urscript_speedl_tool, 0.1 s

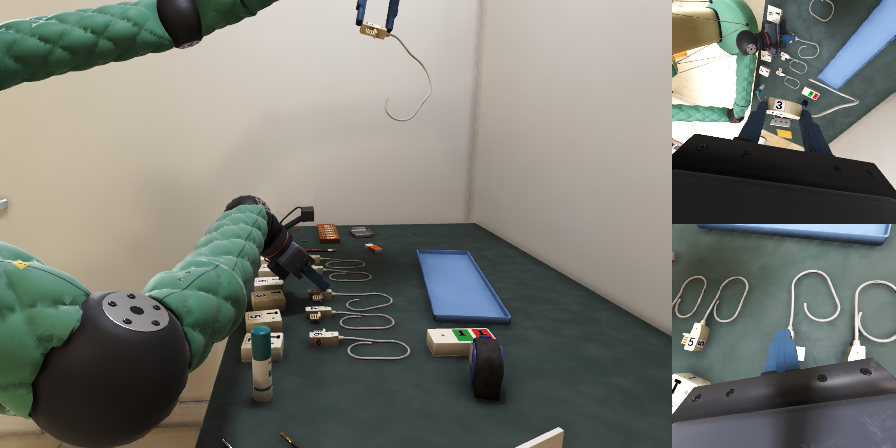R -27 326 896, 64 70 30, 42 0 -91, 0. L 72 -175 925, -16 94 -30, 96 22 17, 46. Camera 359, 0 22 98, 100 0 0

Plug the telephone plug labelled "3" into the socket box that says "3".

speedl(in_tool([0.000, 0.000, 0.000, 0.00, 0.00, 0.00]), a=5) # right
rq_move(255) # right
speedl(in_tool([-0.014, -0.006, -0.055, 0.03, 0.06, -0.01]), a=5) # left
rq_move(172) # left
